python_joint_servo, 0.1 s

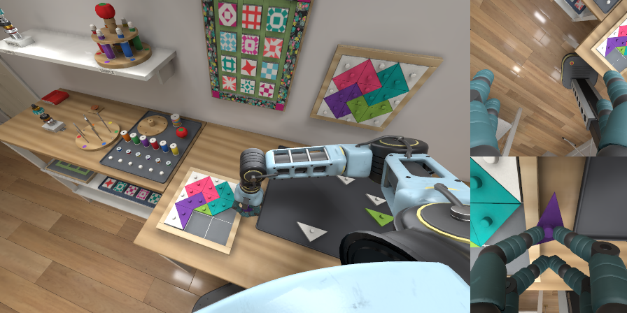R joints 51 51 -82 118 -117 80 15, 341 -153 79, -9 6 -99, -61 -79 0, 7, tips 19 -12 131, 19 12 131, -19 6 130, -19 -5 130. L joints 149 46 -131 64 -58 112 -80, 472 391 553, 0 0 -100, 0 -100 0, 112, tips 19 66 131, 19 -66 131, -19 -66 131, -19 66 131. Torso joints 812. Base. Head -21 52. Camera 124 -27 685, 57 -22 -79, -36 -93 0
right.servo_j([0.883, 0.897, -1.432, 2.062, -2.036, 1.394, 0.254])
right.gripper.move(0.007)
right.move_thumb(0.019, -0.012, 0.131)
right.move_index(0.019, 0.012, 0.131)
right.move_middle(-0.019, 0.006, 0.130)
right.move_ring(-0.019, -0.005, 0.130)
left.servo_j([2.601, 0.796, -2.287, 1.125, -1.019, 1.951, -1.390])
left.gripper.move(0.112)
left.move_thumb(0.019, 0.066, 0.131)
left.move_index(0.019, -0.066, 0.131)
left.move_middle(-0.019, -0.066, 0.131)
left.move_ring(-0.019, 0.066, 0.131)
torso.move(0.812)
base.move(0.000, 0.000, 0.000)
head.move(-0.368, 0.908)

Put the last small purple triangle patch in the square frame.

right.servo_j([0.927, 0.636, -1.459, 1.924, -2.046, 1.466, 0.202])
right.gripper.move(0.000)
right.move_thumb(0.019, -0.002, 0.127)
right.move_index(0.019, -0.003, 0.125)
right.move_middle(-0.019, -0.004, 0.125)
right.move_ring(-0.019, 0.005, 0.125)
